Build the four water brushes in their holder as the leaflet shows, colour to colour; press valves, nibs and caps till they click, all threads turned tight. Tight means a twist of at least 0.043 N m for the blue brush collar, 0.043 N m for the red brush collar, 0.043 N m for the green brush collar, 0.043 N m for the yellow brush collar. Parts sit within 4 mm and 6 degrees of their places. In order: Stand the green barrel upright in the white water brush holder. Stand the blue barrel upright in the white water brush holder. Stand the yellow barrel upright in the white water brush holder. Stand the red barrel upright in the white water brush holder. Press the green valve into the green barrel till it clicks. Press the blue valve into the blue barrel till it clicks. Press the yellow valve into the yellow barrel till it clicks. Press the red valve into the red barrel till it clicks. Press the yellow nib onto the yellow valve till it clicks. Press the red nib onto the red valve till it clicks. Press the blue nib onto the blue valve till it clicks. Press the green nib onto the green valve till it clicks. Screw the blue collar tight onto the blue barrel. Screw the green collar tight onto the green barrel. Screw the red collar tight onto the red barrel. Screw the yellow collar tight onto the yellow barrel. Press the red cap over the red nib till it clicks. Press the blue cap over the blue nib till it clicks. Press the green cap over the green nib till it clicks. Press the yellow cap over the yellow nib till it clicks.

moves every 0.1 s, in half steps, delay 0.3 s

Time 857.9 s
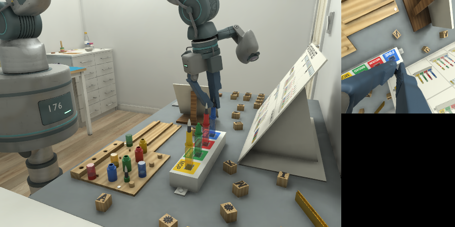C520 R530557409517598508590481539007e445444440

R498498502
R500488502
R500470502
R498450502
R494438499500498500500
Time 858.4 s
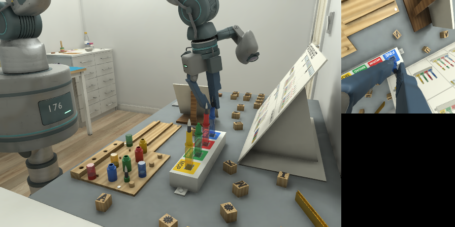C520 R530557409517598508590481539013e445444440

R481446486500496500500
R455476461500494500500
R428506440500492500500
R411518425500488500500
R405518421500488500500
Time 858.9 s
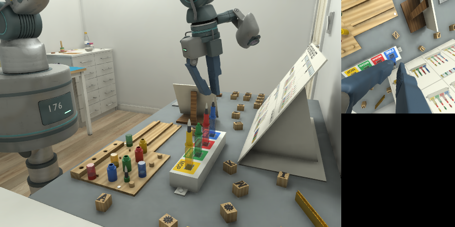C520 R529546409517598508590481540013e441439441

R402516420500488500500
R403518422498488501500
R406518421497488501500
R407520422499488502500
R403522422500488500500
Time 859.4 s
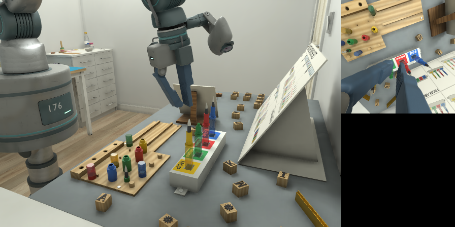C520 R505551388517598510585480549013e429434429

R411534427500488500500
R426558440497490501500
R449574462499494502500
R475562483
R493538496
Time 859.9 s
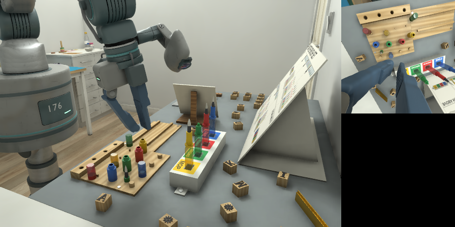C520 R482558368516598512579480558013e421437416

R499514502497500501500
hold
hold
R498498504
R500500504
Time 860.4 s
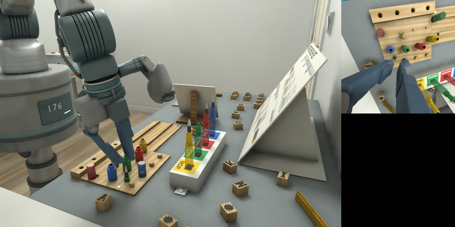C520 R477570365515598512578481560013e421443412

R504506509
R506514510
R503524508
R500532504
R499538502
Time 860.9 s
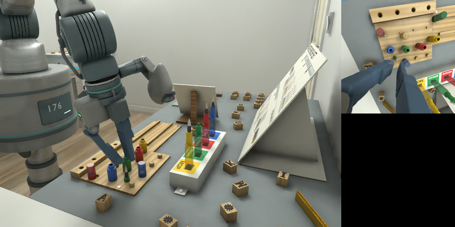C520 R477571365515598512578481560013e422443412

R499538502
R499532502
R497522501
R497514501
R497506501
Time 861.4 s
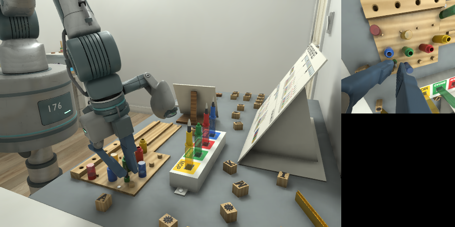C520 R478579366515598512578481560013e424448410

hold
hold
hold
hold
hold
